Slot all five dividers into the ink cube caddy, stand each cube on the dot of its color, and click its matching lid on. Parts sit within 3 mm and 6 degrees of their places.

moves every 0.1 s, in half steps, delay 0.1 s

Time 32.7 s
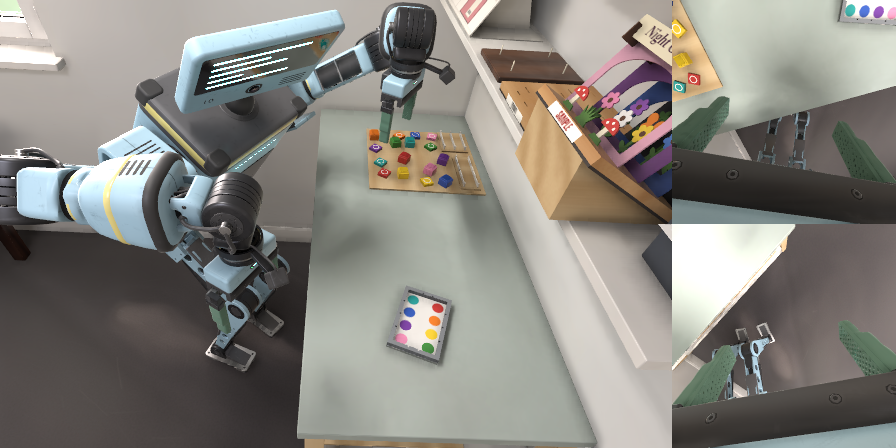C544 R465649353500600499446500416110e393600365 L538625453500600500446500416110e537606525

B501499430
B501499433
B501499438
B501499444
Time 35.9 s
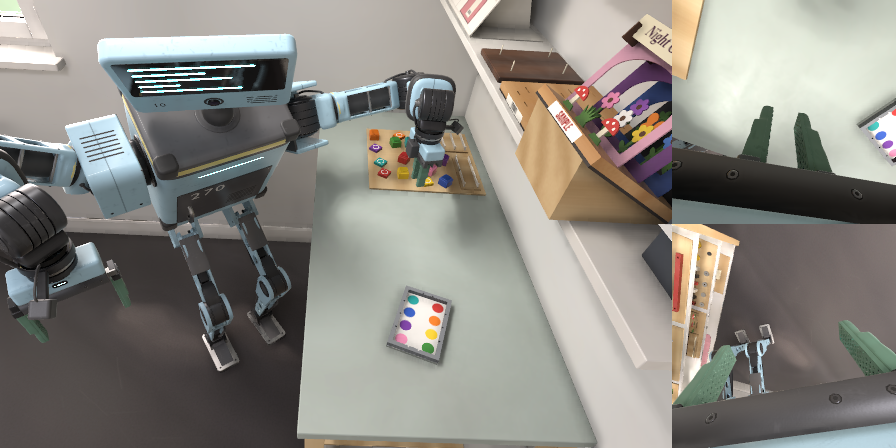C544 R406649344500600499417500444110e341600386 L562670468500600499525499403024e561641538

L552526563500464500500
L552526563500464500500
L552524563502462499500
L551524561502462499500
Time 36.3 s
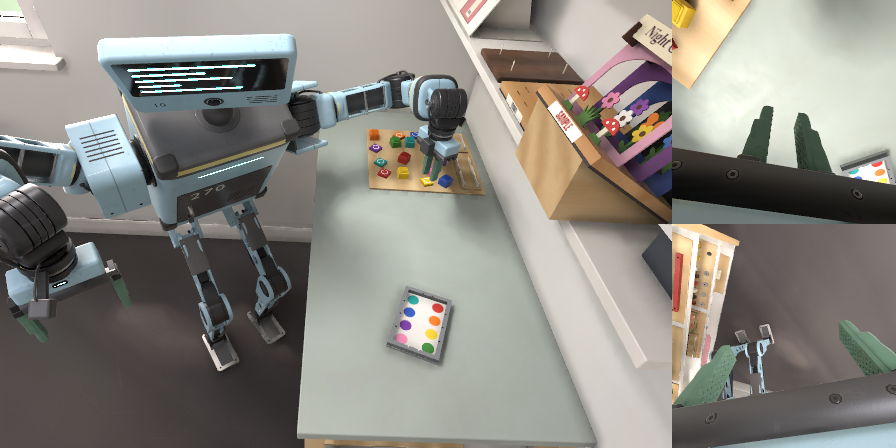C544 R406649344500600499417500444110e341600386 L574676482500600499551500414024e556647551

L551524561500464500500
L551524561500464500500
L552522563500464500500
L551520561500464500500
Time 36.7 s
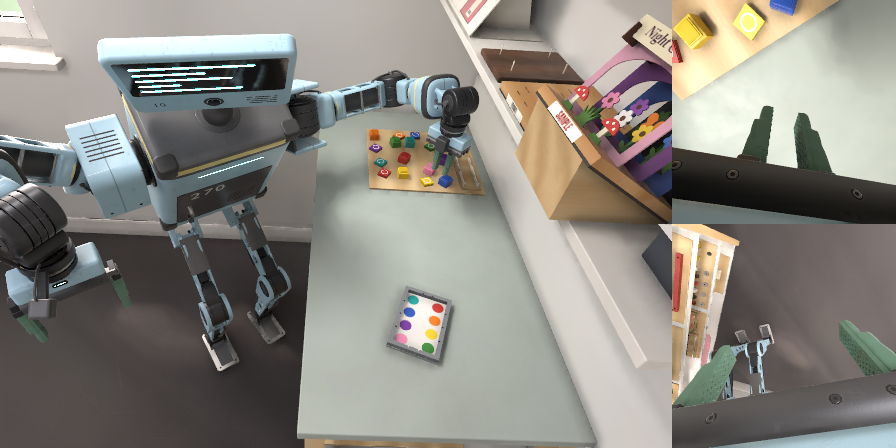C544 R406649344500600499417500444110e341600386 L585681496500600500573500432024e551651559

Re498500501 L551522561500462500500e484516519
L553524560501462497500
L553522560501464497500
L551524561500464500500
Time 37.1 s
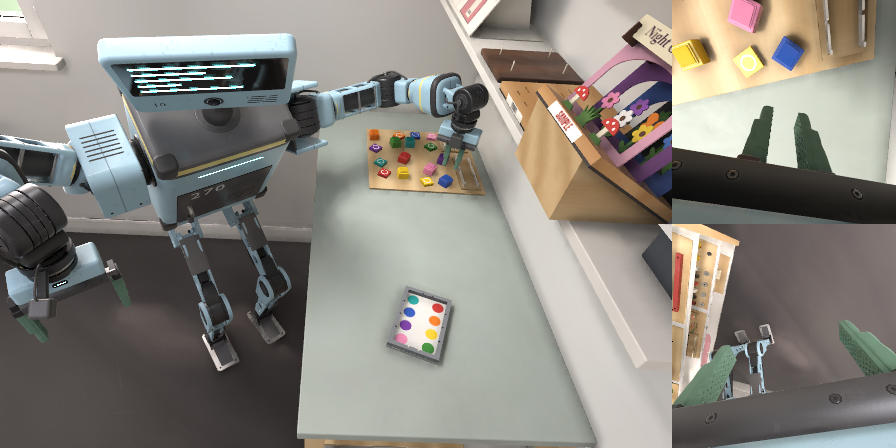C544 R406649344500600499417500444110e341600386 L596686510500600500590500456024e548654564

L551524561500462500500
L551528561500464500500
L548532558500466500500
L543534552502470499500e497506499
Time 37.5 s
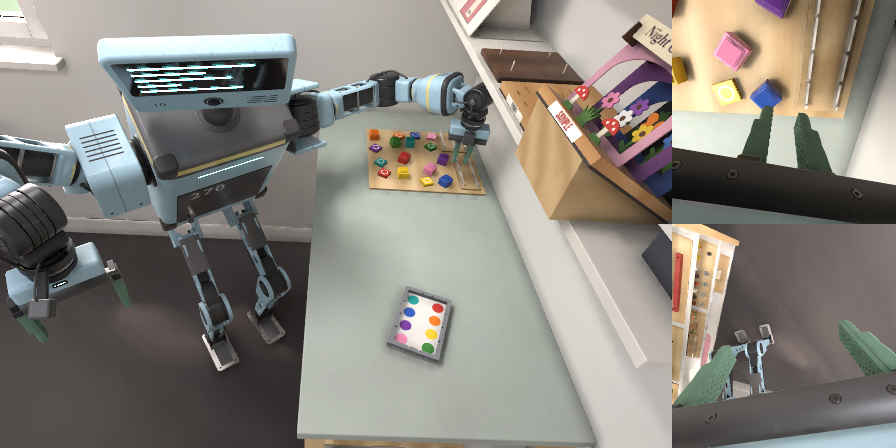C544 R406649344500600499417500444110e341600386 L607692523499600499598501482024e546654565

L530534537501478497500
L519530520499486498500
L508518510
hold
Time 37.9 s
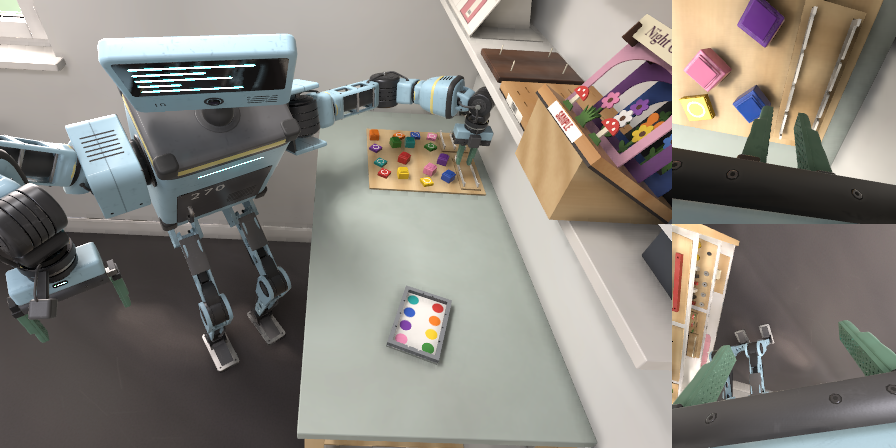C544 R406649344500600499417500444110e341600386 L613699531500600500600500497024e546655566

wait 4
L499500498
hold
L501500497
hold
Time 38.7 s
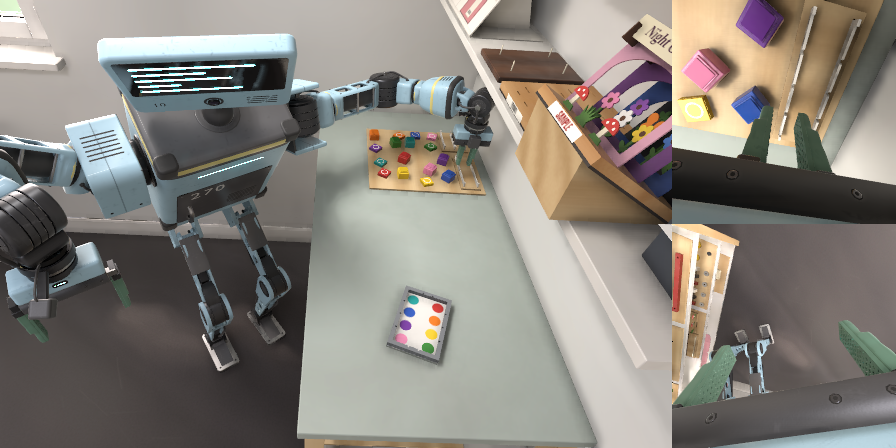C544 R406649344500600499417500444110e341600386 L613699531500600500600500497024e546655566

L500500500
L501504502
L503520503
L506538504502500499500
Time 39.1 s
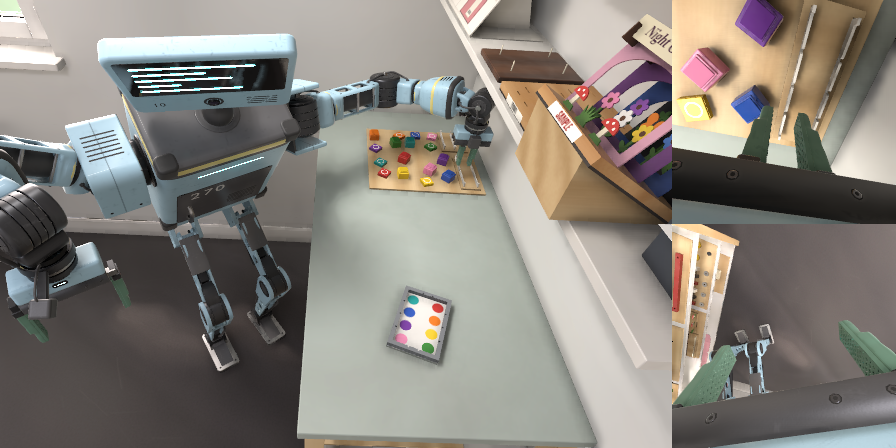C544 R406649344500600499417500444110e341600386 L613699530500600500600500497024e546655565

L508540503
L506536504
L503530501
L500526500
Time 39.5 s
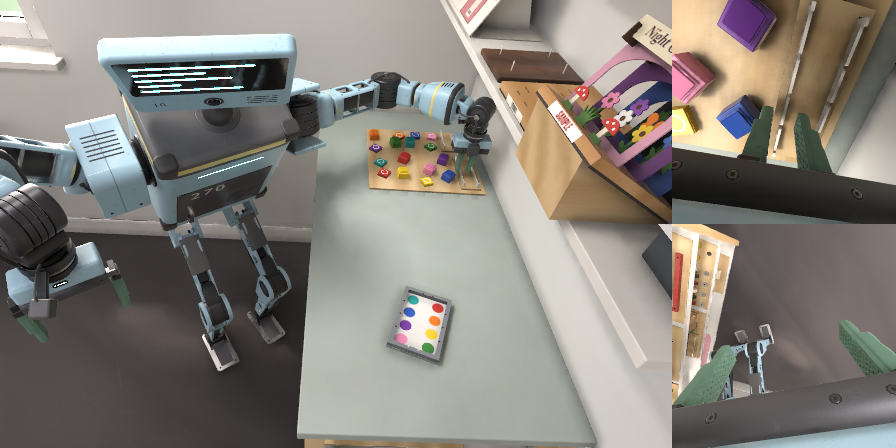C544 R406649344500600499417500444110e341600386 L615707531500600501600500497024e546655565

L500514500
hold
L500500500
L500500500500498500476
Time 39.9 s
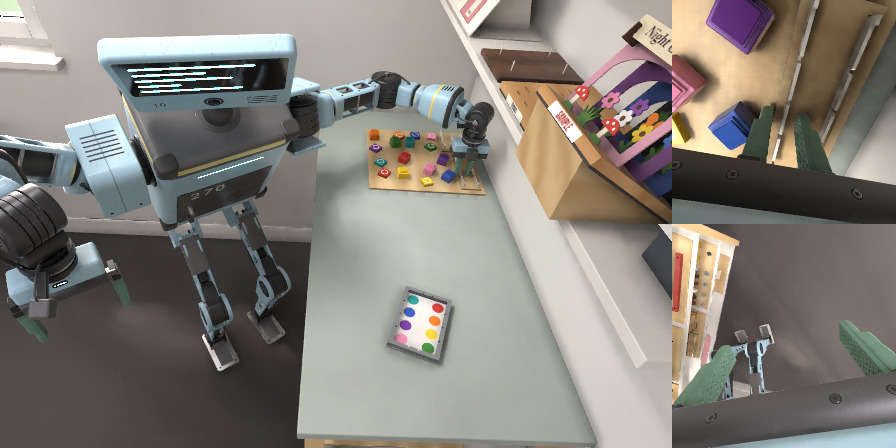C544 R406649344500600499417500444110e341600386 L615711531500600500600500496024e546655565

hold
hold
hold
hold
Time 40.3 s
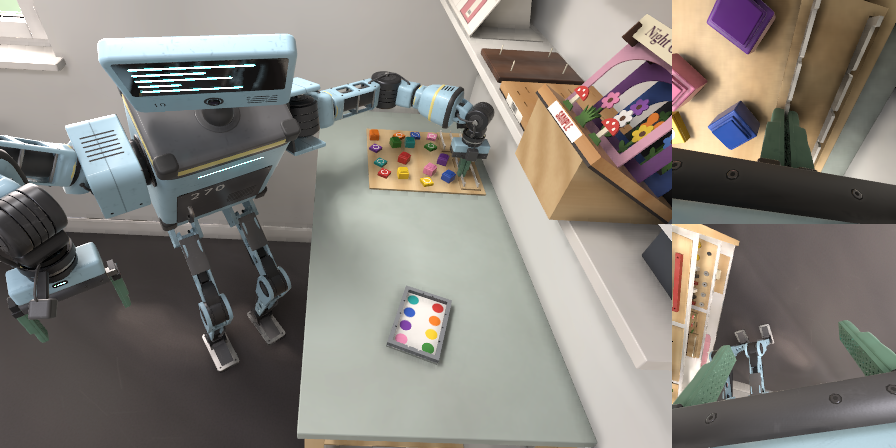C544 R406649344500600499417500444110e341600386 L615711531500600500600500497002e546655565

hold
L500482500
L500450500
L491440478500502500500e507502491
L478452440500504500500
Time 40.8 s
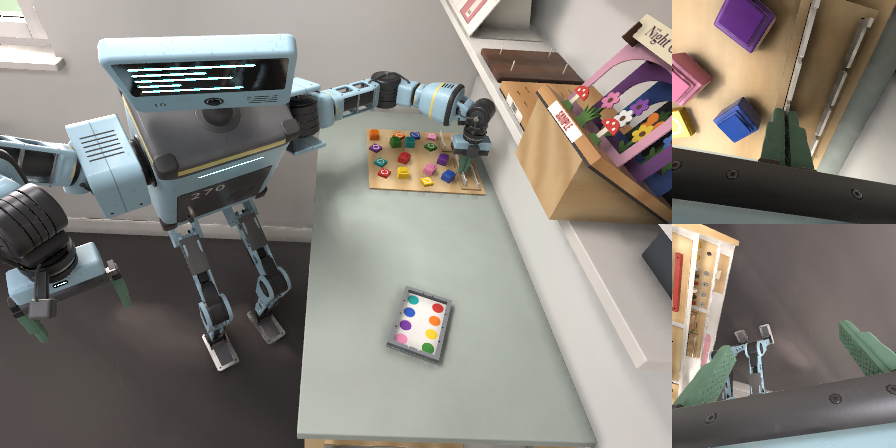C544 R406649344500600499417499444110e341600386 L615706531500600500600500497002e546654565

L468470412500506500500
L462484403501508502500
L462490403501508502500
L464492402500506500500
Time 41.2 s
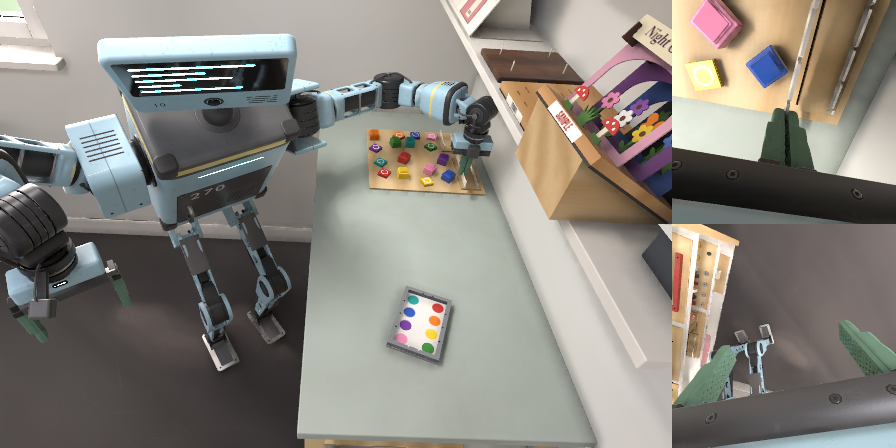C544 R406649344500600499417499444110e341600386 L609698515500600501600500493002e549653562

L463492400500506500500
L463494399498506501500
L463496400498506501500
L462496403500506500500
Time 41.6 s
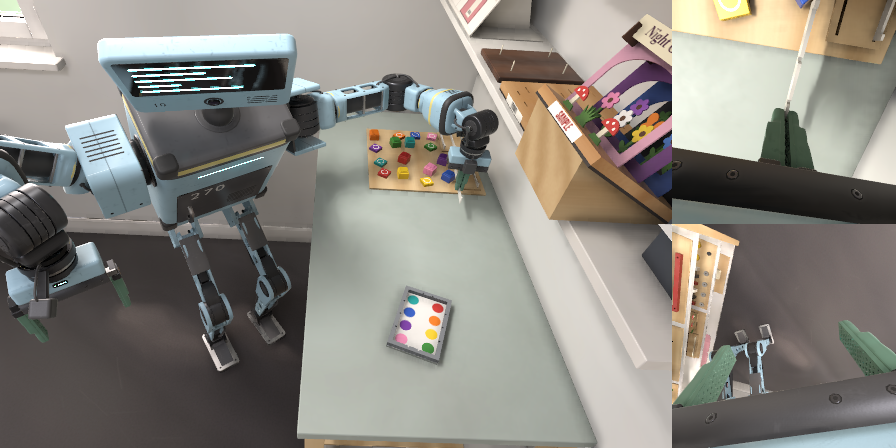C544 R406649344500600499417499444110e341600386 L601697493500600501599500488002e555650553

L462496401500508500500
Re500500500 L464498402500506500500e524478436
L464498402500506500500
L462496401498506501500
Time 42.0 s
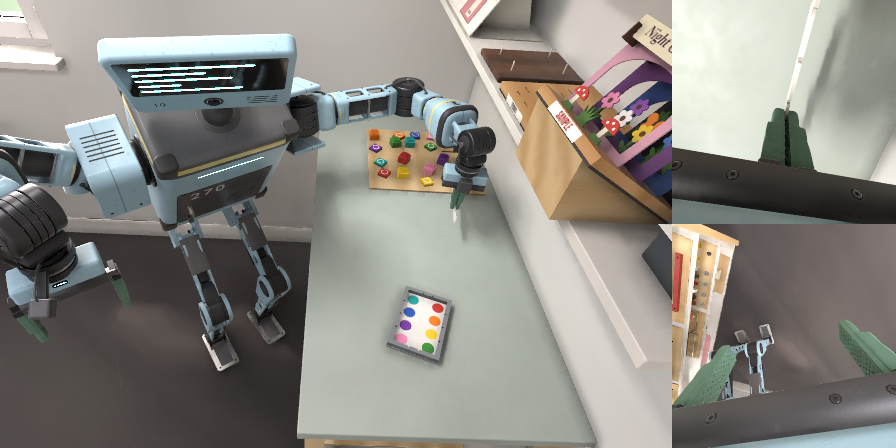C544 R406649344500600499417499444110e341600386 L592696471500600501599500483002e561647540

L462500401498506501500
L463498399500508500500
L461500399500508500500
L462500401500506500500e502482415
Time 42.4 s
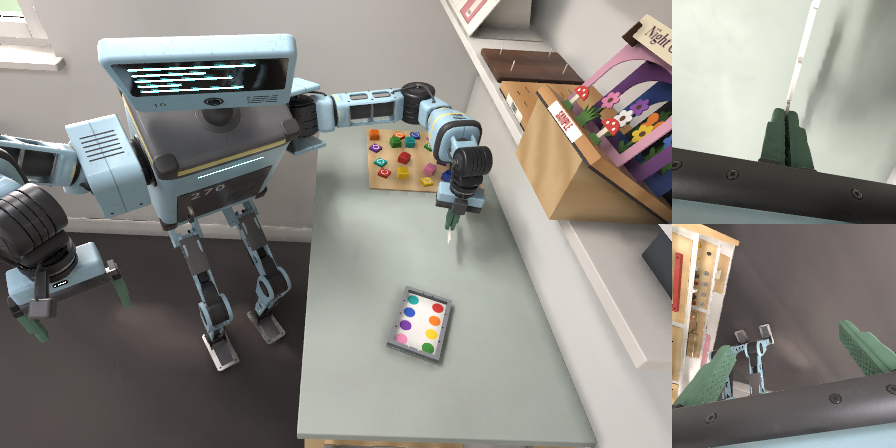C544 R406649344500600499417499444110e341600386 L584696449500600501598500478002e565643522

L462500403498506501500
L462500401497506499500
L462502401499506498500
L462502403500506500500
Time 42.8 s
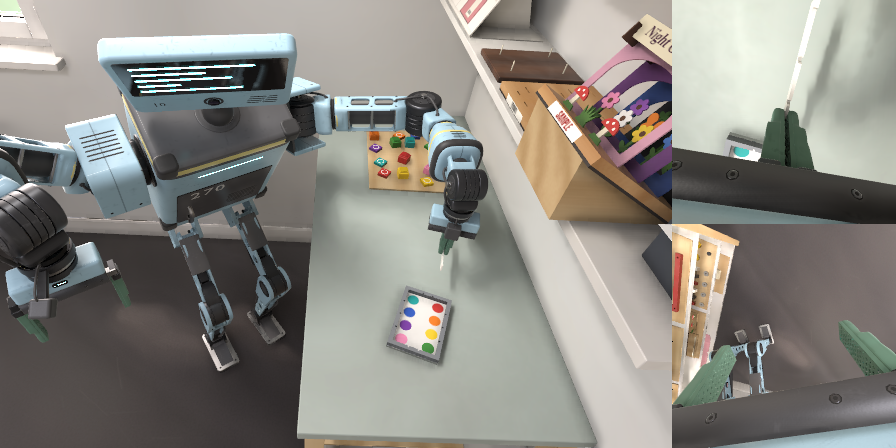C544 R406649344500600499417499444110e341599386 L576696427500600500596500474002e564640502

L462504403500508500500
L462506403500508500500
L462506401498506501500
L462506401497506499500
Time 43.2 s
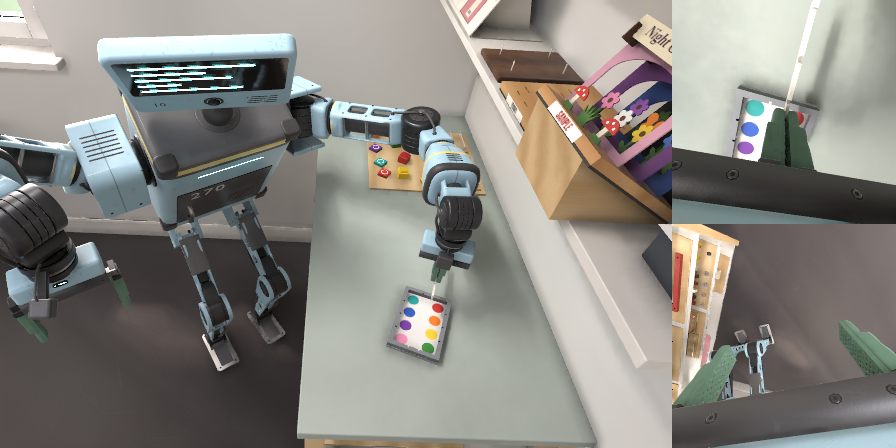C544 R406649344500600499417499444110e341599386 L568697405500600501595501469002e559641480

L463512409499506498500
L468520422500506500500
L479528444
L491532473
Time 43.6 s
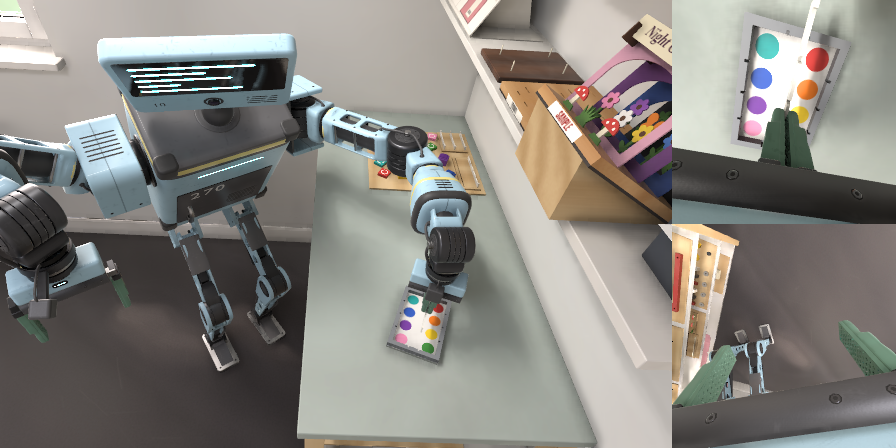C544 R406649344500600499417499444110e341599386 L560699385500600501593501464002e548643460

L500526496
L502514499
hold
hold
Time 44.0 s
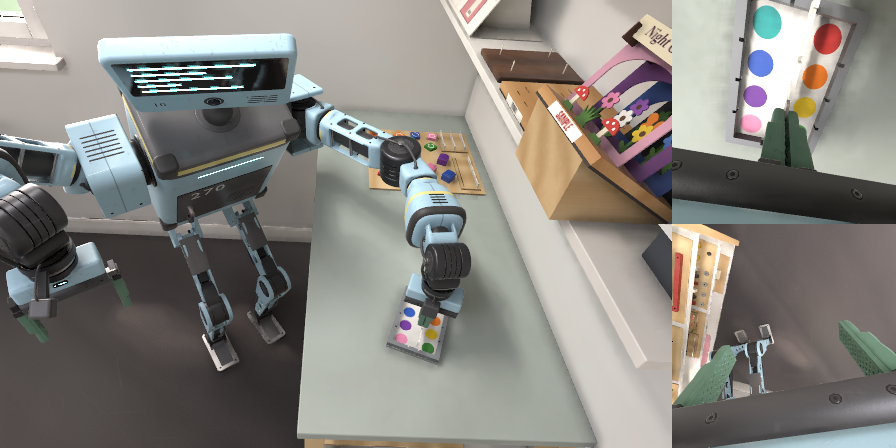C544 R406649344500600499417499444110e341600386 L560705382500600501593500464002e545646457

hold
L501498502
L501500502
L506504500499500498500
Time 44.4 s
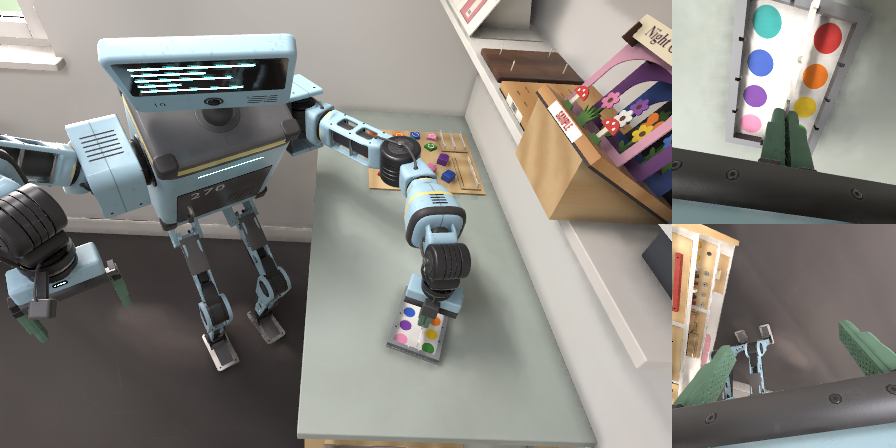C544 R406649344500600499417500444110e341600386 L560705382500600501593500464002e545646457

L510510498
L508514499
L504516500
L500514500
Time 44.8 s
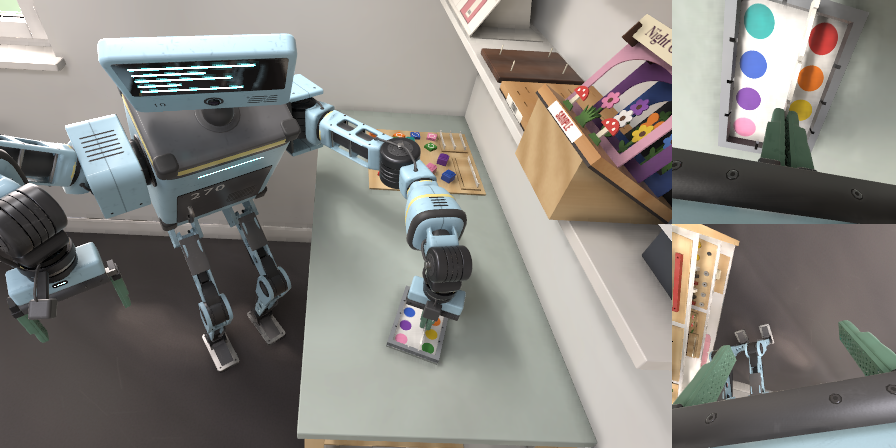C544 R406649344500600499417500444110e341600386 L561707382501600500593500464002e545647456

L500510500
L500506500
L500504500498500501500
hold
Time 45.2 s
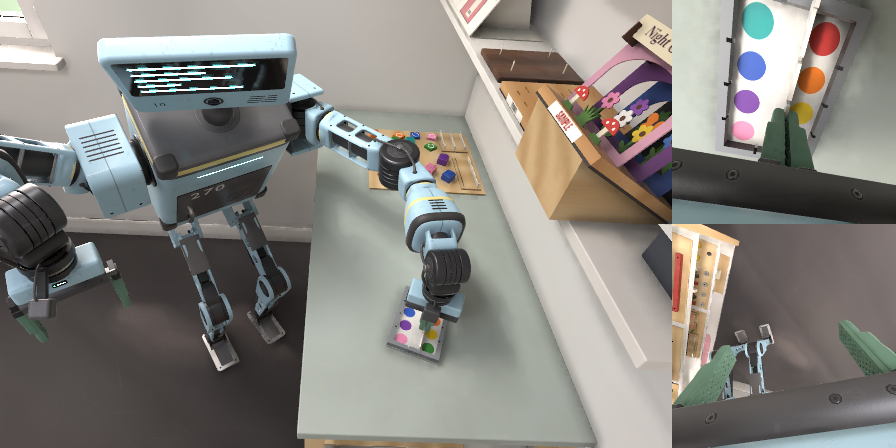C544 R406649344500600499417500444110e341600386 L561708382501600501593499464002e544648456

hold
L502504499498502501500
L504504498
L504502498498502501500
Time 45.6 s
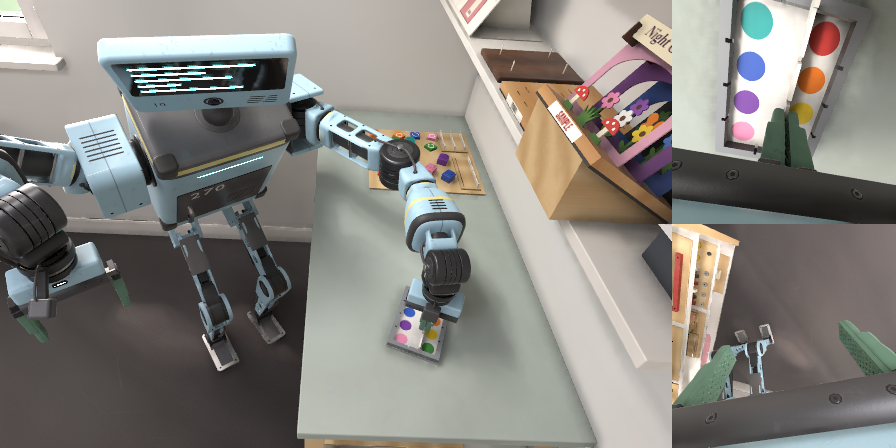C544 R406649344500600499417500444110e341600386 L561709382501600500593499463002e545648456

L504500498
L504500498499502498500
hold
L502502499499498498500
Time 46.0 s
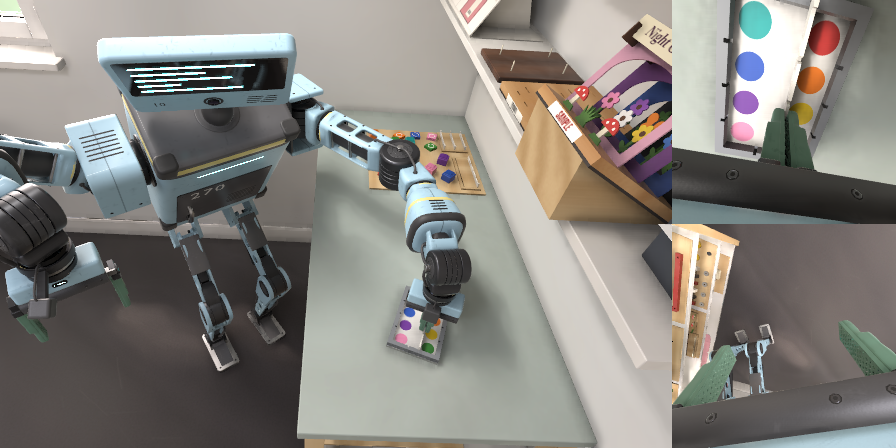C544 R406649344500600499417500444110e341600386 L561709382500600500593500463002e545649456

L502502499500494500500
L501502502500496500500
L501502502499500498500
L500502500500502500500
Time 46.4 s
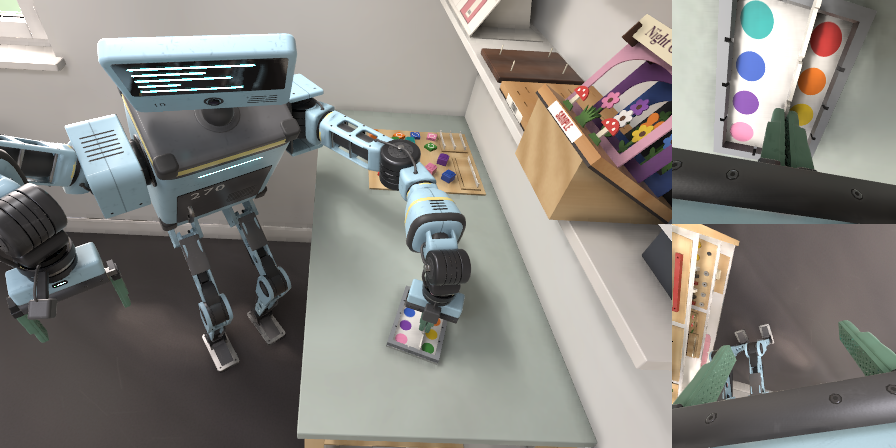C544 R406649344500600499417500444110e341600386 L561709382501600500593499464002e545649457

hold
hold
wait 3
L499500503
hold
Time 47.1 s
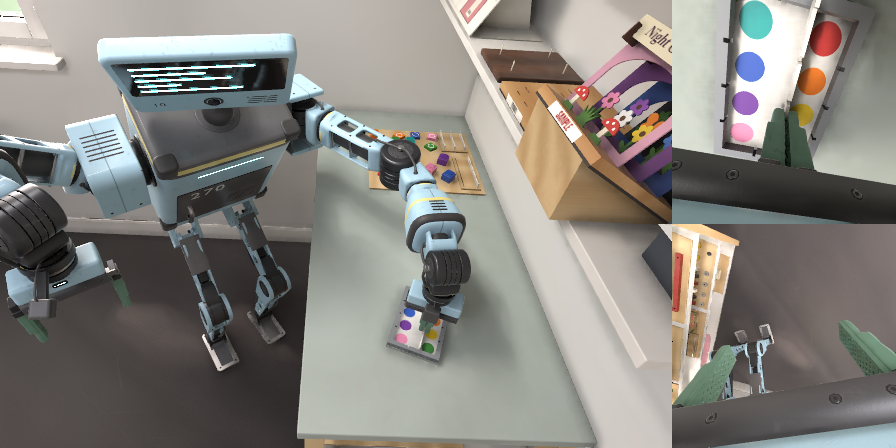C544 R406649344500600499417500444110e341600386 L561710382500600500593500464002e545649457

hold
L501508502
L501514502500500500512
hold
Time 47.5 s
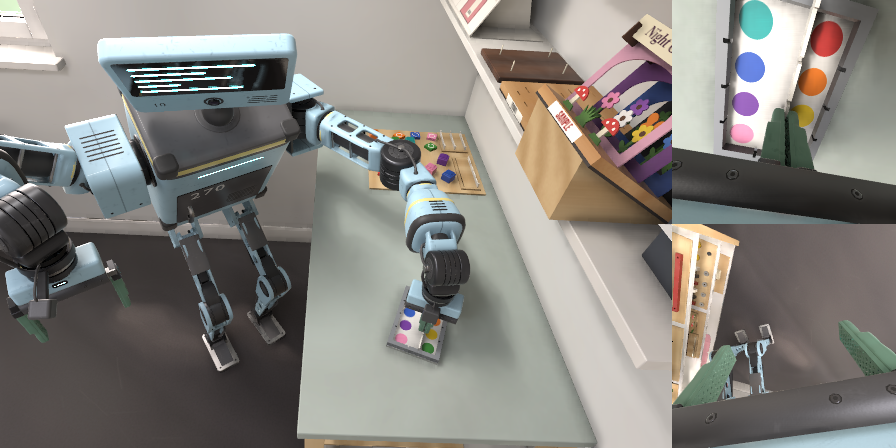C544 R406649344500600499417500444110e341600386 L561711382501600500593499464004e545649457

hold
hold
L497496499
L500472500
L502448506500500500510
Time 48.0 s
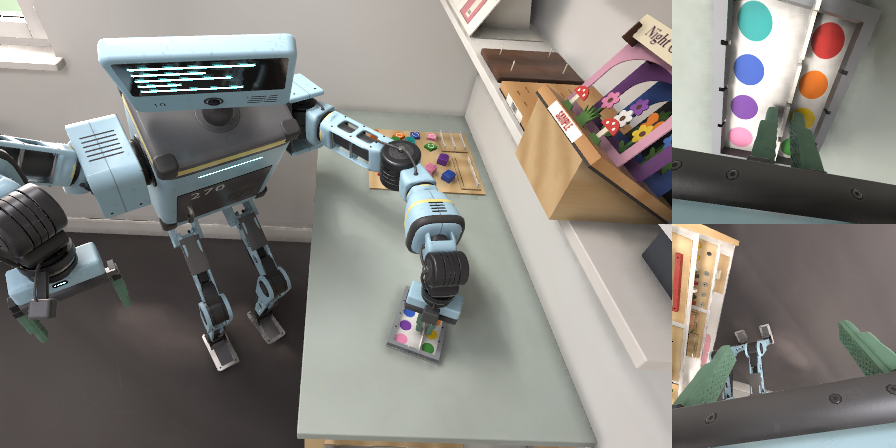C544 R406649344500600499417500444110e341600386 L561711382501600500593499464014e545650457

L518448538500498500500e530462542
L533466575500496500500
L545480594500494500500
L547488598500492500500
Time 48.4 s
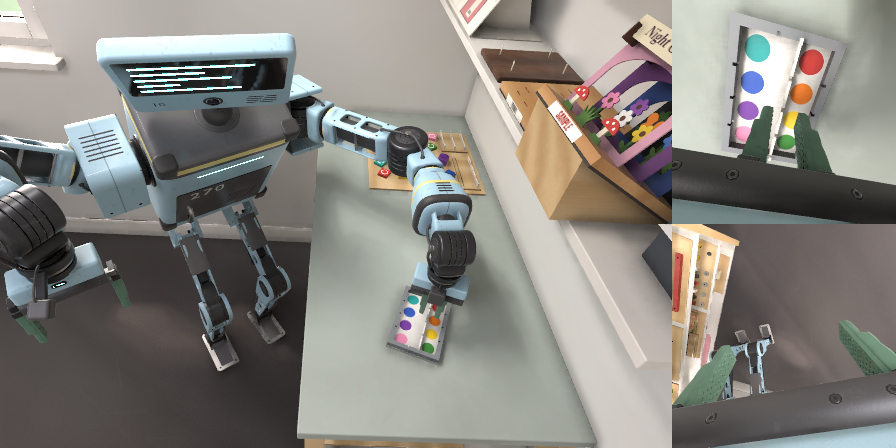C544 R406649344500600499417500444110e341599386 L564701390501600499594499465024e552643466

L544492597502492499500
L541494595503494501500
L544496597501494502500
L544496597500494500500
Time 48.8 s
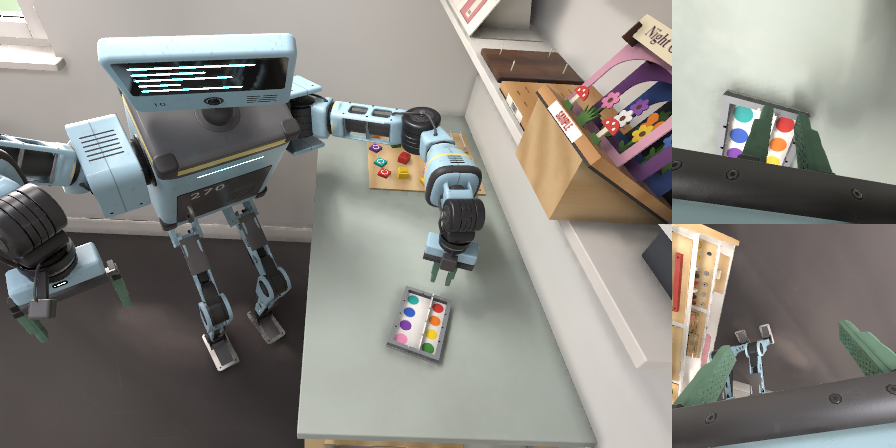C544 R406649344500600499417500444110e341599386 L574699412501600500595499470024e561642487

L544498597500494500500
L544498597501494502500
Re500502500 L544498597503494501500e504500585
L544498597502494499500
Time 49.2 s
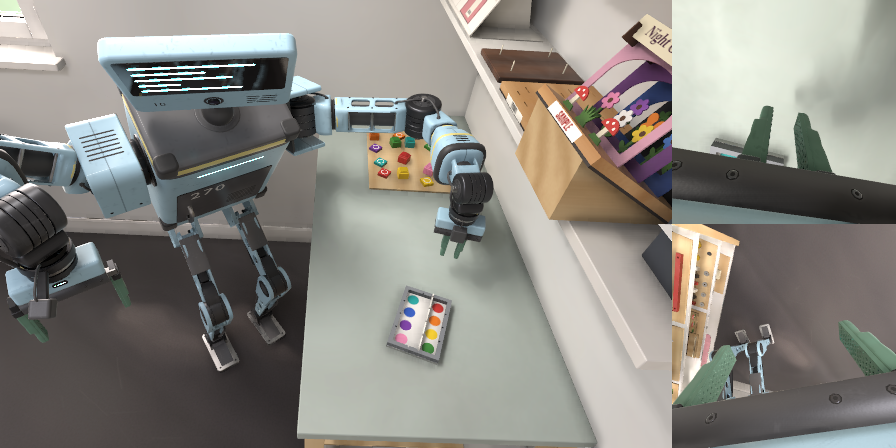C544 R406649344500600499417500444110e341599386 L583699433501600499597499474024e565643508

L542500597500492500500
L541500595500492500500
L544500597501494502500
L544500597501494502500
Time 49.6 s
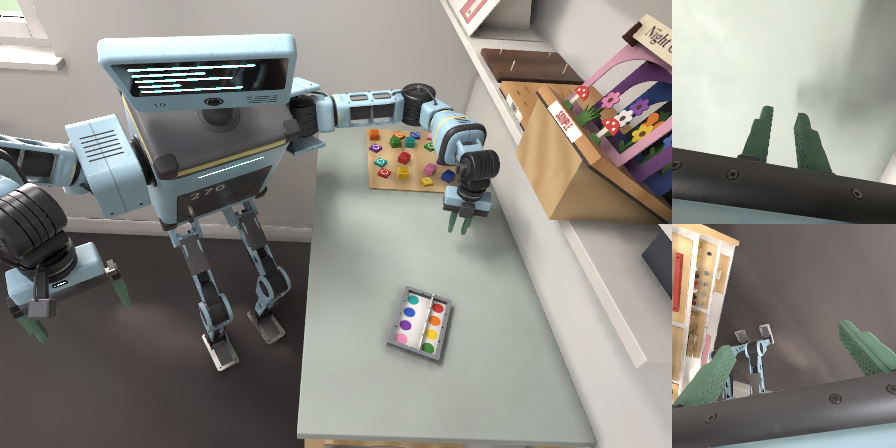C544 R406649344500600499417500444110e341600386 L592699454501600499598499480024e564644526

L544502597502494499500
L541504595502494499500
L542504597500494500500
L543502595500494500500
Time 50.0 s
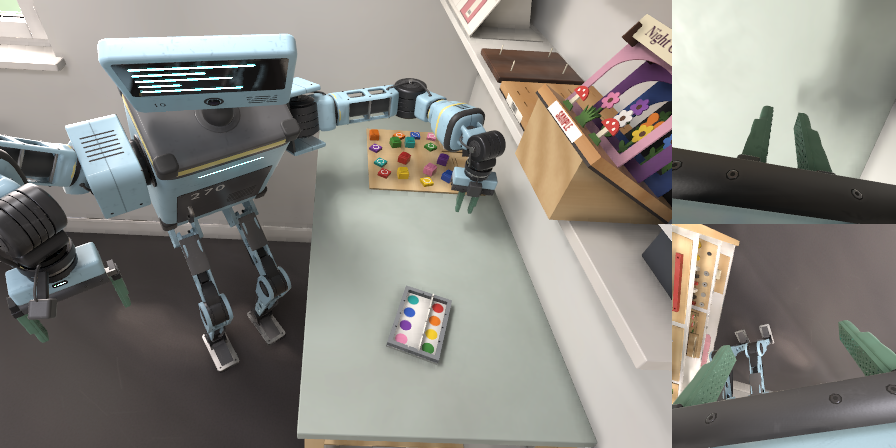C544 R406649344500600499417500444110e341600386 L602699476501600500599499484024e561647540

L544504597500492500500
L541504595500494500500
L541506595500494500500
L541506595502494499500
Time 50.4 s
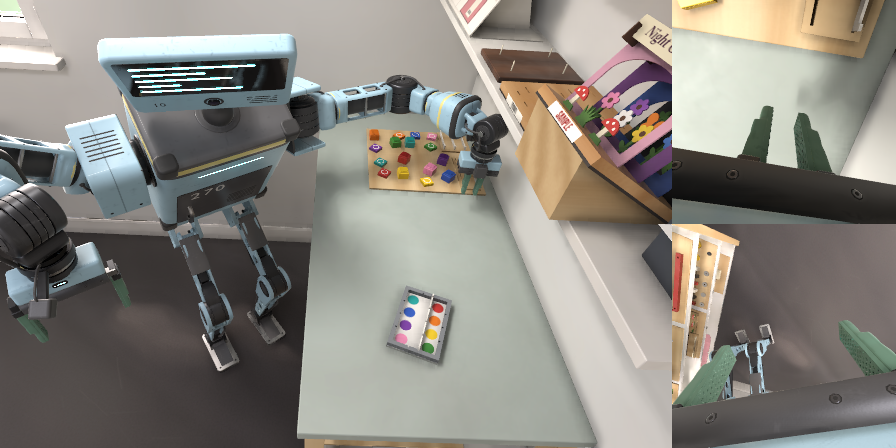C544 R406649344500600499417500444110e341600386 L611700497500600500599500489024e556650551

L543506595502494499500
L542508593500494500500
L538512588500494500500
L534514577500494500500
